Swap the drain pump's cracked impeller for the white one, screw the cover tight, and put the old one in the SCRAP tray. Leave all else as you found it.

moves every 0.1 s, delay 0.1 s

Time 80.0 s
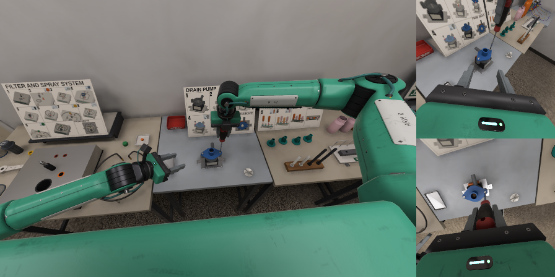C553 R520631352500600500600500494033e610560329 L474635326567550555564500423055e356601251 E495553

R499499499500550500500
R500499499500531500500
R501499499500511500500
hold
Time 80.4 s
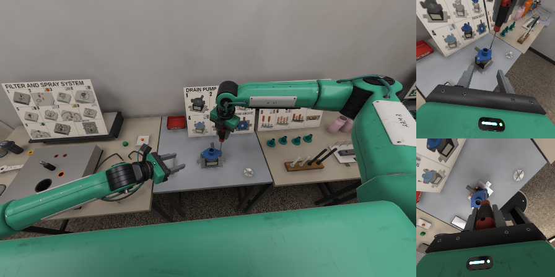C553 R520631352500600500580500440033e609561329 L474636326567550555564500423055e356601251 E495553

hold
R501502499
R501505499500498500500
R501503498500486500500
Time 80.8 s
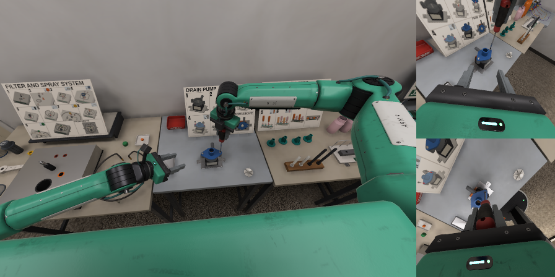C553 R520632352500600500580500440033e609561329 L474636326567550555564500423055e356601251 E495553

R501501498500472500500e499495501
R502501499500458500500
R502501499500449500500
R502501499500446500500
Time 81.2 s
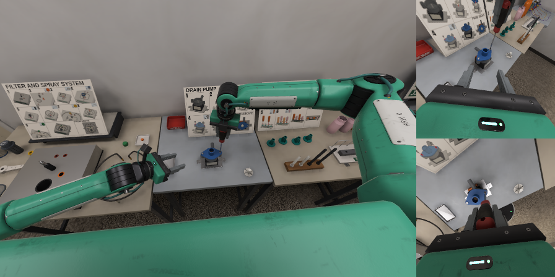C553 R520632352500600500599500485033e609560330 L474636326567550555564500423055e356601252 E495553

R502501499501445500500
R502501499501445500500e498494501
R502501500500445499500
R501501500500445499500
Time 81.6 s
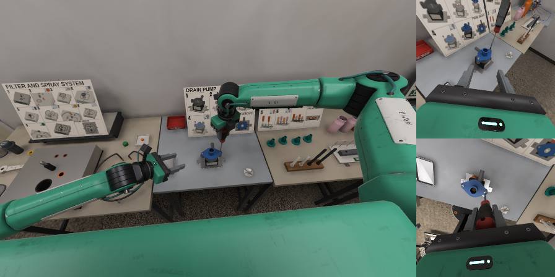C553 R521633352499600500578500562033e610558329 L474636326567550555564500423055e356601251 E495553

R502501500500445499500
R501501500500445500500
R501501500501445500500e498497501
R501501500501445499500
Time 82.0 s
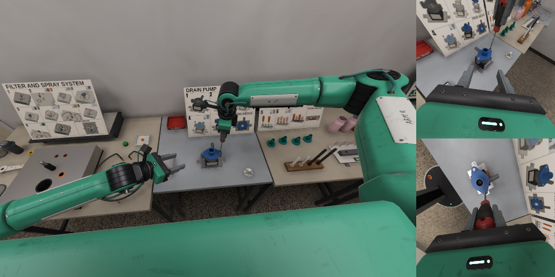C553 R521633353499600500506500600033e610557330 L474636326567550555564500423055e356601251 E495553

R500501500501445499500
R500501500501445499500
R500501500501445499500e496496502
R500501500500445499500
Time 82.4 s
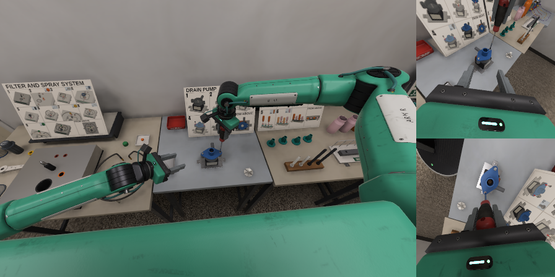C553 R521632353500600500430500572033e609556330 L474636326567550555564500423055e356601252 E495553

R500501500501445499500
R500501499501445500500
R500501499501445500500e497496502
R500501499501445499500
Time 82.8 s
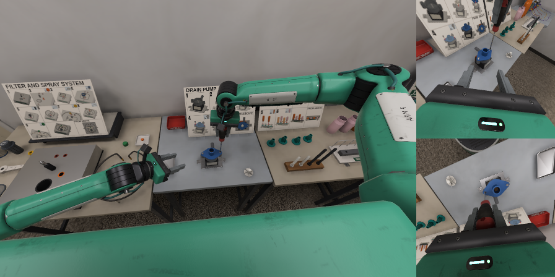C553 R520632353499600500400499497033e608555330 L474636326567550555564500423055e356601252 E495553

R500501498501445499500
R500501498501445500500
R500501498501449500500
R500498498501468500500
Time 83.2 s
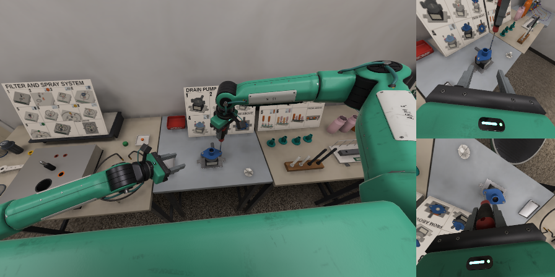C553 R520632353500600500435499424033e607553331 L474636326567550555564500423055e356601252 E495553

R501495499501490500500
R501495500500512500500
R501497499500528500500e498499501
R501499499500541501500
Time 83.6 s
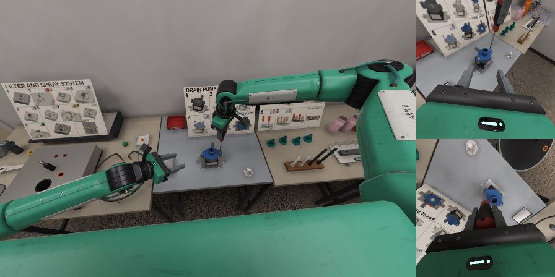C553 R520631353500600500437500422033e607553330 L474636326567550555564500423055e356601251 E495553

R501499500500550501500e501501500
R502499500499554501500
R502499500499554500500
R502499499500554500500e501502500
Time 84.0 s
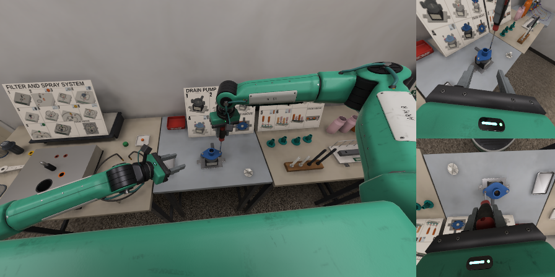C553 R520632353500600500401500487033e608554330 L474636326567550555564500423055e356601251 E495553

R502499499500554501500
R502499499500554501500
R502499498500555500500e501500500
R502499498500555500500
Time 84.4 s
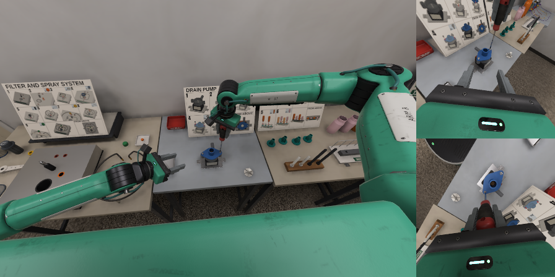C553 R521631353500600500423500564033e609554330 L474636326567550555564500423055e356601251 E495553

R502499498500554501500
R502499498500554501500
R502499497499554501500e499503500
R501499497499554501500
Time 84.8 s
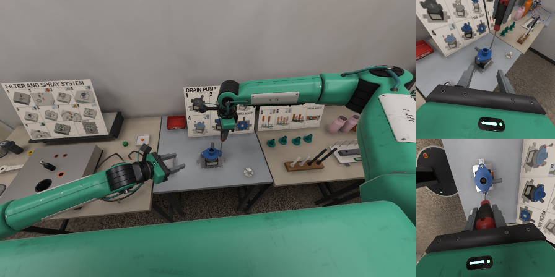C553 R521631353500600500496500600033e609555330 L474636326567550555564500423055e356601251 E495553

R500499498500554500500
R500499497500554500500
R500499497500555500500e498501501
R500499498500555500500
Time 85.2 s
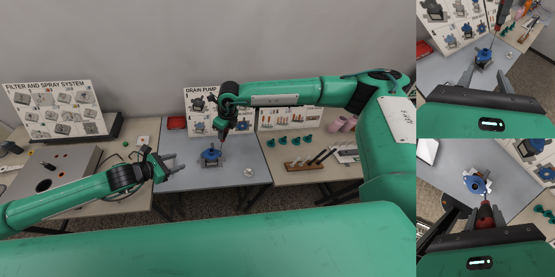C553 R521632352500600500571500570033e610557329 L474636326567550555564500423055e356601251 E495553

R499499498500554501500
R499499498500554501500
R500499498499555500500e497504501
R499499499499554500500
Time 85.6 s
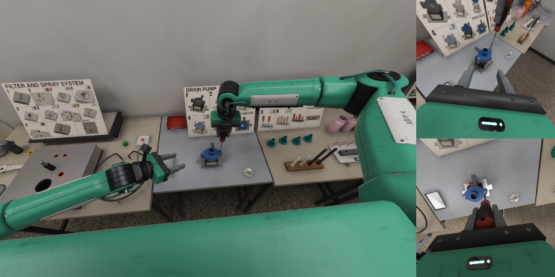C553 R521631352500600500600500495033e610558329 L474635326567550555564500423055e356601251 E495553

R499499499500550501500
R500499499500531500500
R500499499500511500500
R500499499
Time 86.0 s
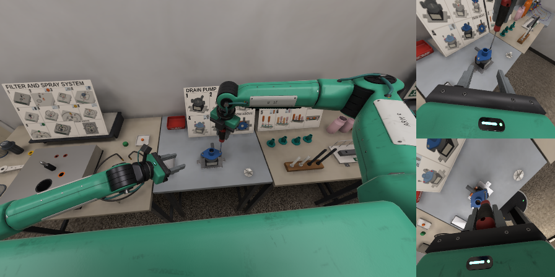C553 R520632352500600500580500440033e609560329 L474636326567550555564500423055e356601251 E495553

hold
R501499499
R501502499
R501505499
R501503499500493500500e498499501
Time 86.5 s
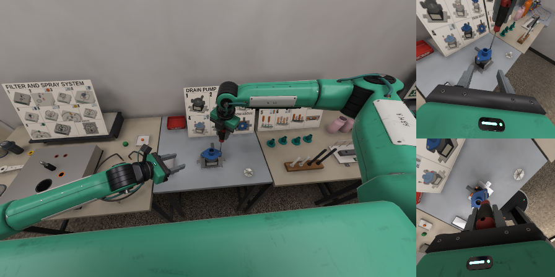C553 R520632352500600500580500440033e609560329 L474636326567550555564500423055e356601251 E495553

R501501498500484500500
R501501498500468500500
R502501498500453500500
R502501499500447500500e498496501
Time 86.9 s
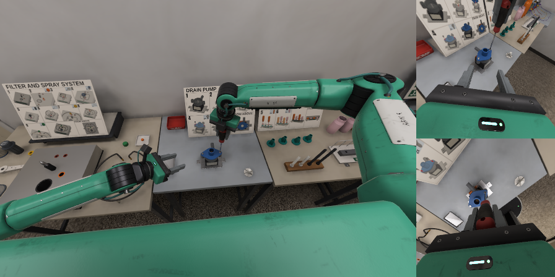C553 R520633352500600500593500463033e609560330 L474636326567550555564500423055e356601251 E495553

R502501499500446500500
R502501499501445500500
R502501499501445500500
R502501500500446499500e499495501
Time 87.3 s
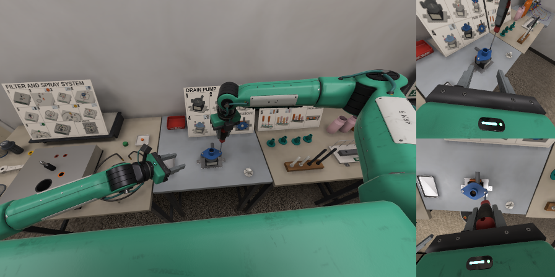C553 R521632352500600500591500542033e610558330 L474636326567550555564500423055e356601251 E495553

R501501500500446499500
R501501500500445499500
R501501500501445499500
R501501500500446500500e498498501
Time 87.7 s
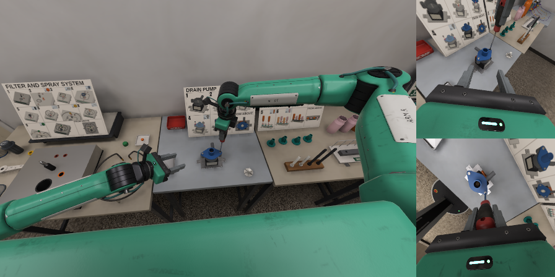C553 R521632353500600500531500595033e609556330 L474636326567550555564500423055e356601251 E495553

R501501501500446500500
R501501500501445499500
R500501500501445499500e496497502
R500501500501446499500
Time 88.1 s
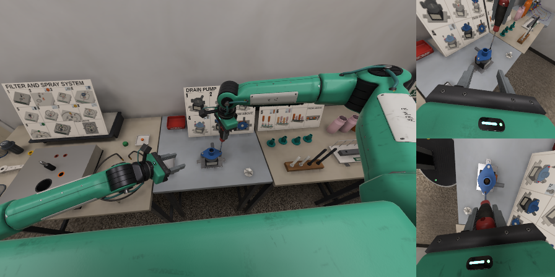C553 R521632353500600500451500587033e609555330 L474636326567550555564500423055e356601251 E495553

R500501500501446500500
R500501499501445500500
R499501499501446499500e496497503
R499501499501446499500
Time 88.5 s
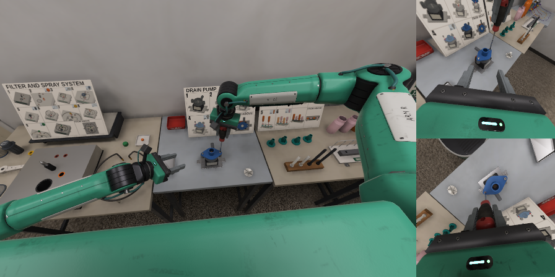C553 R520633353499600500403499523033e608554330 L474636326567550555564500423055e356601251 E495553

R500501499501449500500
R500501499501468500500
hold
hold
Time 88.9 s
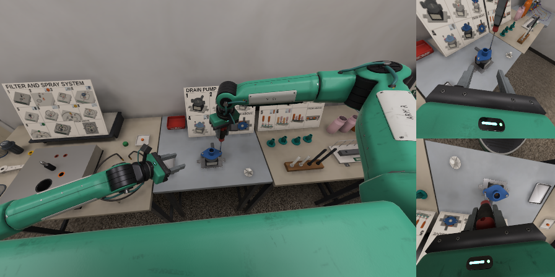C553 R520632353500600500410500457033e607553331 L474636326567550555564500423055e356601252 E495553

hold
R501497499 L506502503496497502500
R501492499 L513506508492495504500
R501484499500500500500 L519508513489493505500
